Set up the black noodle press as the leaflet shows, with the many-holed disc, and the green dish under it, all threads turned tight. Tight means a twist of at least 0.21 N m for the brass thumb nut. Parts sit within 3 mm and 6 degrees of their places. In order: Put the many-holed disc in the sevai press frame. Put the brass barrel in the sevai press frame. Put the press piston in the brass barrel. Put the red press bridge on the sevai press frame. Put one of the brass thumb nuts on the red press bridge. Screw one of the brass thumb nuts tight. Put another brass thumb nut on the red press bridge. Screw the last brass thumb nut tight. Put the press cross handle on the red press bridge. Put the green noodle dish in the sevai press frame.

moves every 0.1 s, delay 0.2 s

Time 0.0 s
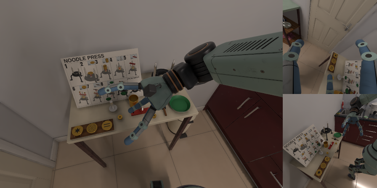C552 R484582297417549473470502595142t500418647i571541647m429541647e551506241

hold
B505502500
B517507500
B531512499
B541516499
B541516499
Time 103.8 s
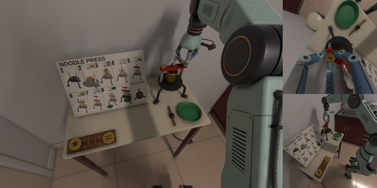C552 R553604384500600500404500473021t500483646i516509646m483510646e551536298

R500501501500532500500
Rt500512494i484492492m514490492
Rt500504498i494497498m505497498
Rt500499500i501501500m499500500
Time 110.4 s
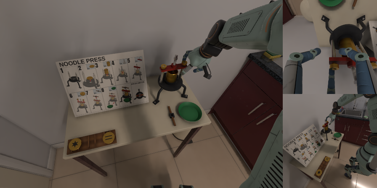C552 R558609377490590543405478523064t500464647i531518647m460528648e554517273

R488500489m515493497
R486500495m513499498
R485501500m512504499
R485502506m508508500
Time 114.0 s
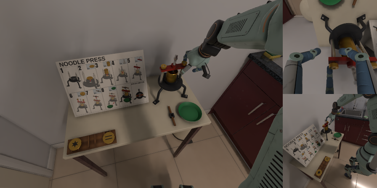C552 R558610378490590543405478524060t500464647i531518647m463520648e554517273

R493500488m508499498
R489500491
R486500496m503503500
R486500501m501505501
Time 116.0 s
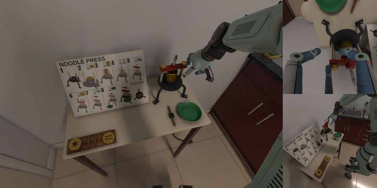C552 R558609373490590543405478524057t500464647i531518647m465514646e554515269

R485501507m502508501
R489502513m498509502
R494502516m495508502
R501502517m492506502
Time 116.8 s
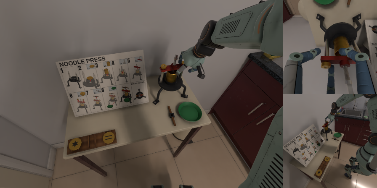C552 R552610379490590542405478523057t500464647i531518647m469523647e553517274

R502494508487492494500t500505500i495497500
R504494508485482491500t500503499i495496498m507495498
R507494509484470489500t500502500i498498500m505497500
R508494509485462489500t500502499i497498499m503498499
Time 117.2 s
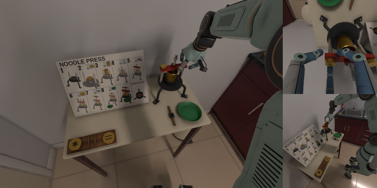C552 R554608382492595531403485521047t500472647i525515647m468519647e553522281

R498495506487458492500t500508497i489494496m508495497
R487497501489457494500t500500501i500501500m504498500
R488498499494460497500i503502501
R496499500498466499500t500496502m501499502
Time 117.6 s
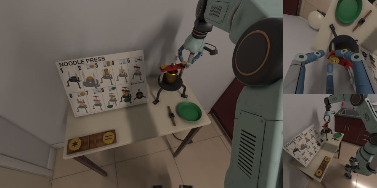C552 R556606385498600506405500469034t500477645i519511645m474515645e553533295

R500500500500479500500m501499501
hold
hold
hold
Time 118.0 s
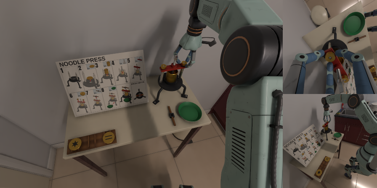C552 R553605384500600500431500428035t500475647i522513646m477513647e551536298

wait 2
R499500500t500506500i497498501m505497500
hold
Rt500506500i496498500m505497500
Rt500506500i495497500m505497500
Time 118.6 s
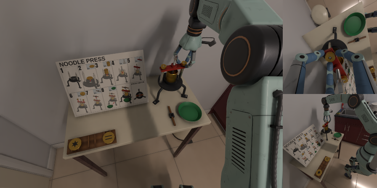C552 R553605384500600500431500428034t500476647i522513647m478513647e551536298

Rt500501500i495497500m505497500
Rt500503499i498499499m502499499
Rt500511495i489493494m512493494
Rt500519491i479488487m521488487
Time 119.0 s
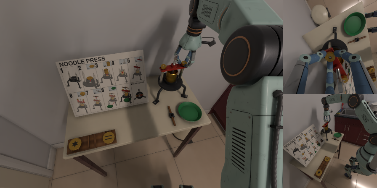C552 R553605385500600500431500428024t500480648i518511648m483510648e551536298

R500500500500501500500t500523487i474485482m527485481
R500500499500506500500m526485482
R499499499500511500500i475485483
R499499499500514500500
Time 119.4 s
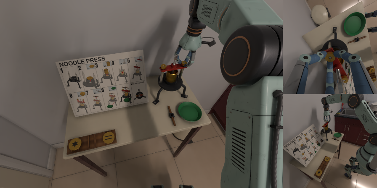C552 R553605384500600500430500428021t500482647i517510646m484509646e551536298

R500499499500515500500
R500499499500515500500
R500499499500515500500
R499499499500515500500
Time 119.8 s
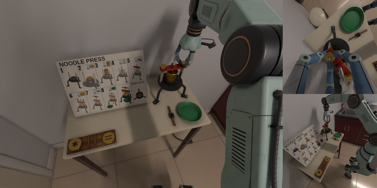C552 R553605384500600500418500443021t500482647i517509646m485510646e551536298

R499499499500515500500
R499499499500514500500
R499499499500513500500
R499499499500509500500i474487484m524484483
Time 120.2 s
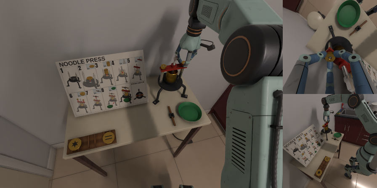C552 R553605384500600501407500463021t500482647i517509646m485510646e551536298

hold
hold
R499499499500509500500
R499499499500519500500
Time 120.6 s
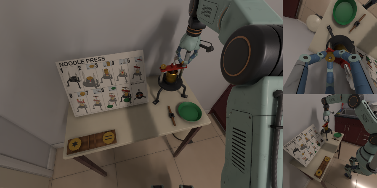C552 R553605384500600501403500475021t500482647i517509646m485509646e551536298

R499499499500522500500
R499499500500522500500
R499499500500522501500
R499499499500522501500i473488483m523482483
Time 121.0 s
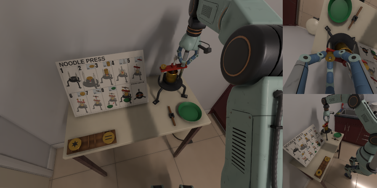C552 R553605384500600500400500497021t500482646i517509646m485510646e551536298

R499499499500522500500
R499499499500521500500
R499499499500513500500
Ri472490484m522480483
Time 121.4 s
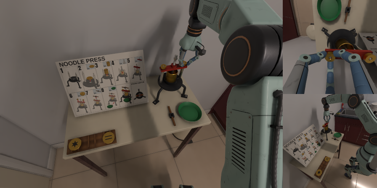C552 R553606384500600500404500529021t500482646i518508646m486510646e551536298

hold
hold
Rt500511495i485495493m512489493
Rt500499500i500499500m501500500
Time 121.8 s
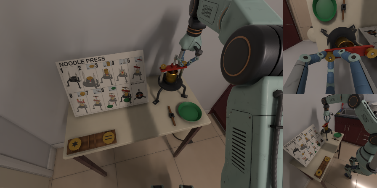C552 R553606384500600500408500539021t500482646i518507646m486511646e551536298

Rt500498500i502501500m498501500
Rt500497500i503502500m497502500
Rt500494500i505505500m494502500
Rt500494499i503504500m493501499
Rt500496500i501503500m495500500
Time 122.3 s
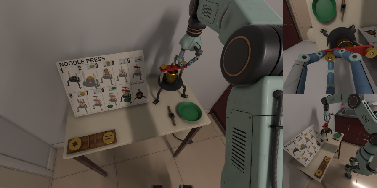C552 R553605384500600500408500540028t500478647i521508646m483513647e551536298

Rt500499500
R500500500500488500500i500501500
R500500500500467500500
R500500500500452500500
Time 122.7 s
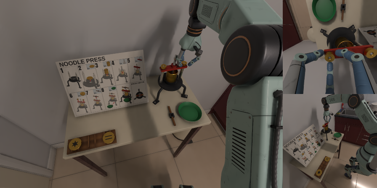C552 R553605384500600500407500537036t500473647i523512646m477513646e551536298

R500500500500447500500
R500500500500447500500
R500500500500446500500
R500500500500459500500
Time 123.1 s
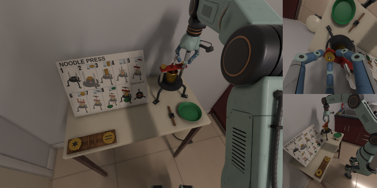C552 R553605384500600500405500467037t500474647i523513646m477513647e551536298

R500500500500481500500
R500500500500495500500
hold
hold
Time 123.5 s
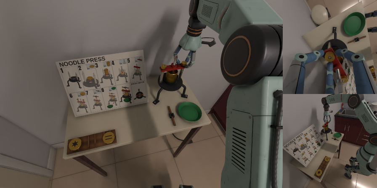C552 R553605384500600500431500428037t500474647i523513646m477513647e551536298

Rt500505500i496498500m504497500
hold
Rt500505500i496498500m504497500
Rt500505500i496498500m505498500
Rt500505500i496498500m505498500
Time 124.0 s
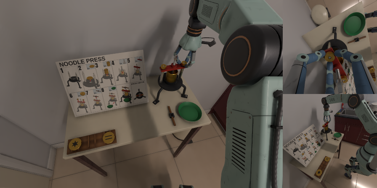C552 R553605384500600500431500428029t500478647i520511646m480511647e551536298

Rt500500499i496498500m505498500
Rt500505497i495497497m506496497
Rt500514494i485491492m515491491
Rt500521490i476487485m524486484
Rt500522488i475486483m525485482
R500499500500503500500t500521489m525485483
